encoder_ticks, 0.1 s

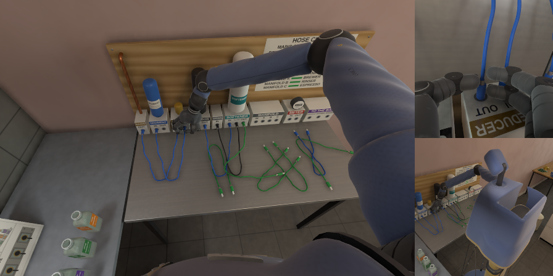R joints 85 25 -114 89 -44 0 65, 821 7 92, 9 34 -94, 3 94 34, 9, tips 0 -17 158, 15 13 159, -15 15 159. Torso joints 924. Base. Head -9 51. Camera 134 -17 883, 62 -10 -78, -16 -99 0
3015,2336,756,3059,1547,2045,2793,9,0,-17,158,15,13,159,-15,15,159,924,0,0,2048,1946,2629

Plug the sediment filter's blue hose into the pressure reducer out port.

3015,2335,756,3059,1546,2045,2793,22,0,-23,159,15,22,159,-15,22,160,924,0,0,2048,1947,2629
